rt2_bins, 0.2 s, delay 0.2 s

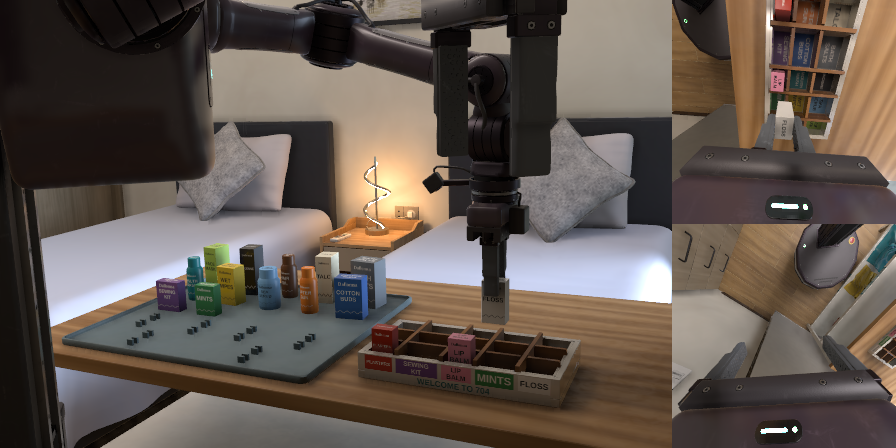R 290 -386 404, 0 0 -100, 0 100 0, 110. L 523 145 153, 0 0 -100, 62 78 0, 23. Base. Camera 105 -828 448, 19 96 -19, 98 -20 -4

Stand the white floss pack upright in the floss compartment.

0 128 128 128 128 128 128 0 137 116 114 128 127 128 210 128 128 128
